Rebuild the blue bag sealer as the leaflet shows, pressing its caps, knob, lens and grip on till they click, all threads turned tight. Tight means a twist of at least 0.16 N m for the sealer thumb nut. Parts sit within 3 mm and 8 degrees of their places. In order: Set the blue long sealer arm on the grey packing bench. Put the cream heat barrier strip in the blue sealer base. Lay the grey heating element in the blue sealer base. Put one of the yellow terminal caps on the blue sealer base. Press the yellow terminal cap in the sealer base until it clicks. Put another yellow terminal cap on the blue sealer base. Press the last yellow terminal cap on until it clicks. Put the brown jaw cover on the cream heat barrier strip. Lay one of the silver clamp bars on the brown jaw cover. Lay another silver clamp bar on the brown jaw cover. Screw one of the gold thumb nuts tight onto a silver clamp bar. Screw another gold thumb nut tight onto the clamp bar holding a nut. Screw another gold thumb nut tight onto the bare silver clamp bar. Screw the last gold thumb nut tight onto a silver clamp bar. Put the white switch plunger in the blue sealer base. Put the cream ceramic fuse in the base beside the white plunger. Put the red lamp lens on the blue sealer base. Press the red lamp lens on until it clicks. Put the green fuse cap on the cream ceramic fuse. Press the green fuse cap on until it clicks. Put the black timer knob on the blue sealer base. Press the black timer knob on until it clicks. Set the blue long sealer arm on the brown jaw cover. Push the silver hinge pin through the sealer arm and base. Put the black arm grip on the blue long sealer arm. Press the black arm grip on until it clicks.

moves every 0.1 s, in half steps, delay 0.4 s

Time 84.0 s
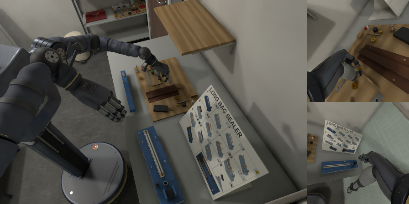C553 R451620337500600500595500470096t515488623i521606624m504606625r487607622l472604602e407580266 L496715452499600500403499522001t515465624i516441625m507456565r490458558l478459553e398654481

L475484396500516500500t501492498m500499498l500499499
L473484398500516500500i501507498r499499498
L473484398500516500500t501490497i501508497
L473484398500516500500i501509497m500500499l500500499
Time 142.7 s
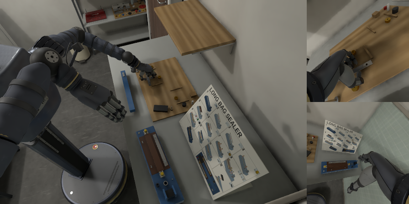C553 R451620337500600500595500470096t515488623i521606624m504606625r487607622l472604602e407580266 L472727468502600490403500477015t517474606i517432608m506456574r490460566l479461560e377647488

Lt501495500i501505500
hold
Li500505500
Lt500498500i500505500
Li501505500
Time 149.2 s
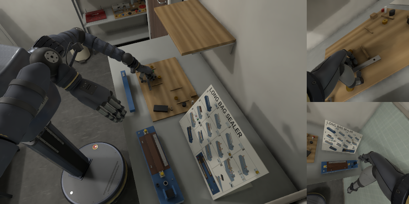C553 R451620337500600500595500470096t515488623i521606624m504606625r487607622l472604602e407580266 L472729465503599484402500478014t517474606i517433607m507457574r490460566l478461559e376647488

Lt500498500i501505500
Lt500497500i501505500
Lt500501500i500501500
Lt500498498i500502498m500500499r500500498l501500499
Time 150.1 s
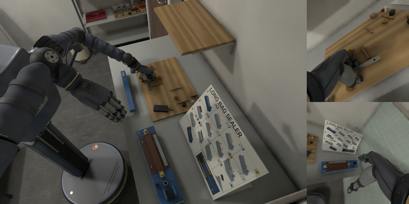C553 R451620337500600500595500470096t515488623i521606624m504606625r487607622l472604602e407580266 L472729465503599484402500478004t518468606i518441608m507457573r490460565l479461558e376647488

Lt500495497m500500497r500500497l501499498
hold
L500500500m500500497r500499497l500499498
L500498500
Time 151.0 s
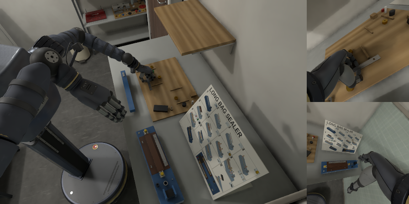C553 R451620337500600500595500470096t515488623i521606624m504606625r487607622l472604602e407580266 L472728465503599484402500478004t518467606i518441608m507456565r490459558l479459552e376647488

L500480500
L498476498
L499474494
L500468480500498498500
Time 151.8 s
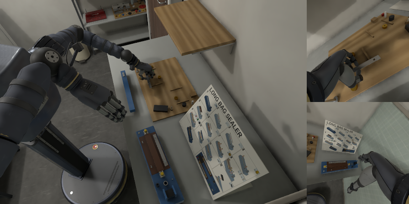C553 R451620337500600500595500470096t515488623i521606624m504606625r487607622l472604602e407580266 L472721464504599484402500478005t518467606i518441608m507455563r490458556l478458551e374644489

L503478400498496498500e530538482
L501482398
L502484396498498500500
L502484396
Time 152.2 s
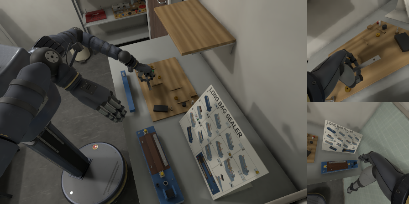C553 R451620337500600500595500470096t515488623i521606624m504606625r487607622l472604602e407580266 L472714450506599485403502476005t518467606i518441608m507455563r490458556l478458551e376650487

L502484396498498500500
L500486396
L500486396498498502500
L502486396
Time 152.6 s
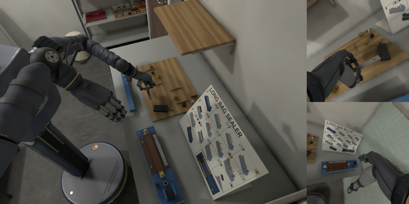C553 R451620337500600500595500470096t515488623i521606624m504606625r487607622l472604602e407580266 L473710428507598484403503474005t518467606i518441608m507455563r490458556l478458551e385660480

L502488396500498500500i502508496r500499500
L501488398500496500500
L499488398e548544410
L500488396498498502500e546534408
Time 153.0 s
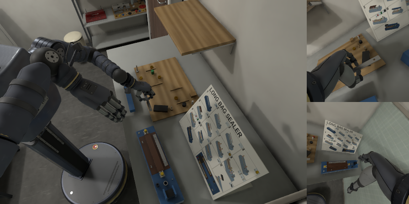C553 R451620337500600500595500470096t515488623i521606624m504606625r487607622l472604602e407580266 L473707406507598483404502472005t518467606i518441608m507455563r490458556l478458551e395675466

L502488396e543528405
L502488396498498500500e537522402
L499488398498498500500e535516403
L499490398
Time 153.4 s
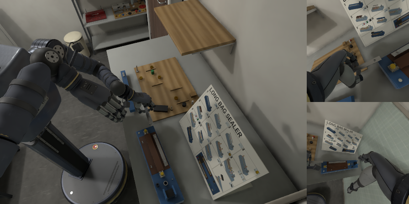C553 R451620337500600500595500470096t515488623i521606624m504606625r487607622l472604602e407580266 L473705383507598483404502471005t518467606i519441608m507455563r490457556l478458551e405685446

L501492398498498500500
L501494398
L501498402498498502500
L500506416e514492427
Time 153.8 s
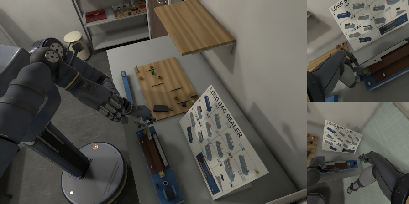C553 R451620337500600500595500470096t515488623i521606624m504606625r487607622l472604602e407580266 L474702361507598482405501469005t518467607i519441608m507455563r490457556l478458551e413689425

L500514434e509492447
L501520459e500496469
L500520480e497500485
L500514492e497500495
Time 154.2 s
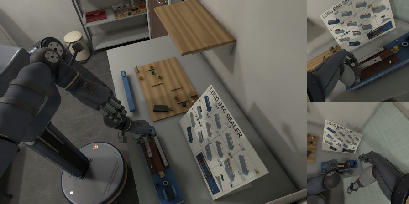C553 R451620337500600500595500470096t515488623i521606624m504606625r487607622l472604602e407580266 L474702340506598481405500468005t518467607i519441608m507455563r490457556l478458551e416688406

hold
hold
L500498502500498500500
hold
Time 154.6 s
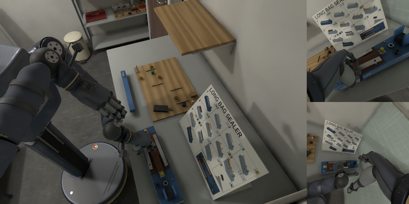C553 R451620337500600500595500470096t515488623i521606624m504606625r487607622l472604602e407580266 L474706332506598481405500468005t518467607i519441608m507455563r490457556l478458551e416688402

hold
L500500500
hold
hold
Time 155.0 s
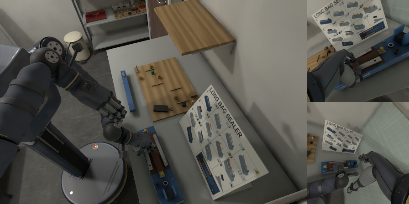C553 R451620337500600500595500470096t515488623i521606624m504606625r487607622l472604602e407580266 L474706332507598481406500467005t518467607i519441608m507455563r490457556l478458551e416688402

L500502500
L500504500500498500500
L502508502498494502500
L502510502498494502500
L500508500498494502500
L500506500
L500502500500498500500
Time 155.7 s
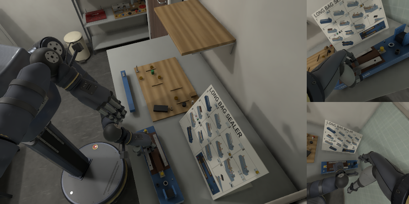C553 R451620337500600500595500470096t515488623i521606624m504606625r487607622l472604602e407580266 L474707332507598481406500466005t518467607i519441608m507455563r490457556l478458551e416688402

hold
hold
hold
hold
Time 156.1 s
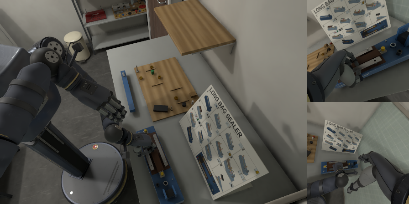C553 R451620337500600500595500470096t515488623i521606624m504606625r487607622l472604602e407580266 L475709332507598480407499462005t518467607i519441608m507455563r490457556l478458551e415688401

L498500502
L498500502497500503500
L498502502t501495498i501508495
L498504500
L500506500
L502506500
L502506500
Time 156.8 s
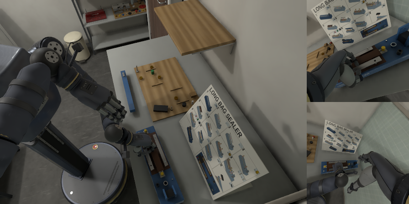C553 R451620337500600500595500470096t515488623i521606624m504606625r487607622l472604602e407580266 L474709332505598479407497462005t518467607i519441608m507455563r490457556l478458551e415688401

L500506502i500506497
L502500500
L502502500
hold
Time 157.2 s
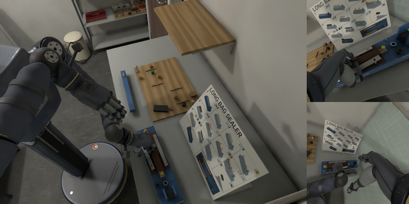C553 R450620337500600500595500470096t515488623i521606624m504606625r487607622l472604602e407580266 L474709332505598479407497462005t519468608i519442607m507455563r490457556l478458551e414688402

hold
hold
hold
L502504502
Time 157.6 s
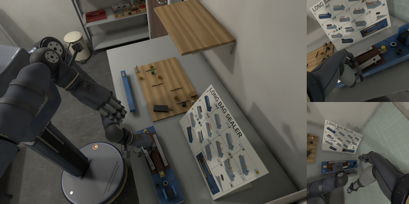C553 R450620337500600500595500470096t515488623i521606624m504606625r487607622l472604602e407580266 L474709332505598479407497462005t519468608i518442607m507455563r490457556l478458551e414688402

L502500502t500493495i501505498
L502496502
L502490502
L500486500500498500500
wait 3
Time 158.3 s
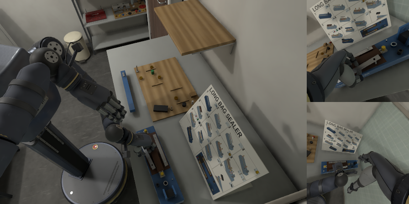C553 R450620337500600500595500470096t515488623i521606624m504606625r487607622l472604602e407580266 L474709332505598479407497462005t519468607i518442608m507455563r490457556l478458551e414688402

hold
hold
L500500500500502500500
L500500500500504502500
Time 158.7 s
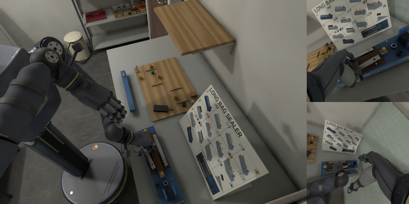C553 R451620337500600500595500470096t515488623i521606624m504606625r487607622l472604602e407580266 L474707332505598479408497461005t519468607i518441608m507455563r490457556l478458551e415688401

L500502500500506502500
L500502500500508502500
L498502500499508504500
L498502500499508504500
L500502500500506502500
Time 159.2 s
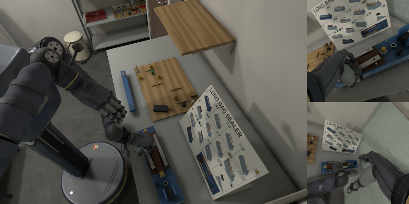C553 R451620337500600500595500470096t515488623i521606624m504606625r487607622l472604602e407580266 L474708332504598479407496463005t519468607i518441608m507455563r490457556l478458551e415688402

L500502500500504502500
hold
hold
hold
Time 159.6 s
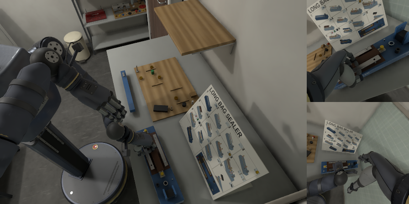C553 R451620337500600500595500470096t515488623i521606624m504606625r487607622l472604602e407580266 L474708332501598478405494469005t519468607i518441608m507455563r490457556l478458551e415688403

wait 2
L498498500498500502500
L498498500495502503500
L498500500
L500504502498500502500
L500506502t499494497i501507497
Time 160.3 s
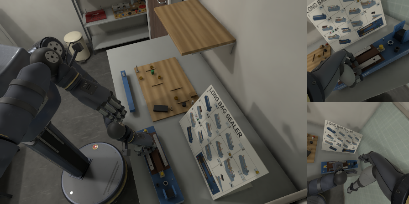C553 R451620337500600500595500470096t515488623i521606624m504606625r487607622l472604602e407580266 L474709332500598478405493470005t519468607i518441608m507455563r490457556l478458551e415688403

L502506500
L502504500
hold
L500502502
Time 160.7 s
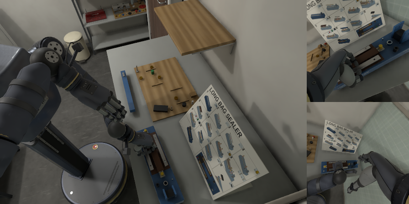C553 R451620337500600500595500470096t515488623i521606624m504606625r487607622l472604602e407580266 L474709332498597476405491471005t519468607i518441608m507455563r490457556l478458551e415689404

L498502502
hold
L498500498
hold
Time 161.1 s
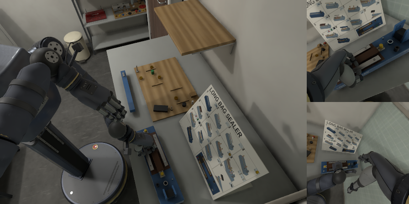C553 R451620337500600500595500470096t515488623i521606624m504606625r487607622l472604602e407580266 L474710332498597476405491471005t518468607i518441608m507455563r490457556l478458551e415689404

L500500498
hold
L500502500
L500504502
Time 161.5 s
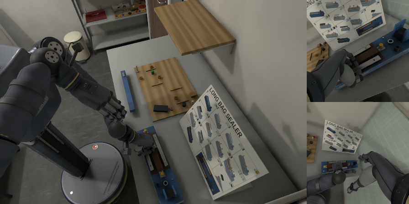C553 R451620337500600500595500470096t515488623i521606624m504606625r487607622l472604602e407580266 L474710332498597476405491471005t518468607i518441608m507455563r490457556l478458551e414689404

L500506502
L500506500
L500506500
hold
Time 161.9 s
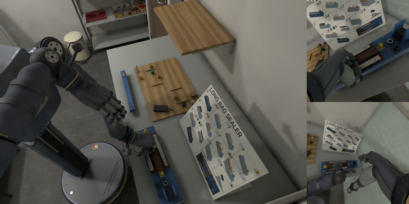C553 R451620337500600500595500470096t515488623i521606624m504606625r487607622l472604602e407580266 L474711332498597476405491471005t518468607i518441608m507455563r490457556l478458551e414689404

hold
hold
hold
Lt500497498i501503498
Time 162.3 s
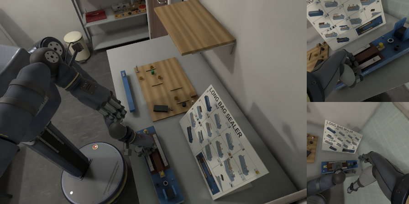C553 R451620337500600500595500470096t515488623i521606624m504606625r487607622l472604602e407580266 L474712332498597476405491471005t518468607i518441608m507455563r490457556l478458551e414689404

L498500500t500499500i500501500
Lt500502500i500498500
L500496500t500503500i499497500
L500492500t500505500i499495500
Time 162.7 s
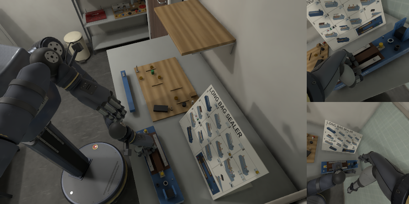C553 R450620337500600500595500470096t515488623i521606624m504606625r487607622l472604602e407580266 L474712332498597476405491471005t518468607i518441608m507455563r490457556l478458551e414689404

L500484500i499494500m500501503r500501502l500501501
L500474500t499502500m500501506r500502504l501503503
L500466500r500501503l501502505
L500464500m500500506r500501506
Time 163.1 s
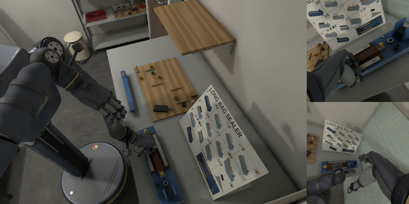C553 R451620337500600500595500470096t515488623i521606624m504606625r487607622l472604602e407580266 L474711332498597476405491471008t518470607i518439608m507455563r490457556l478458551e414689404

L500468500m500500505l500500502
L500480500t500500499m500501505r500501505l500499503
Lr500500502
Lr500500502l500500502
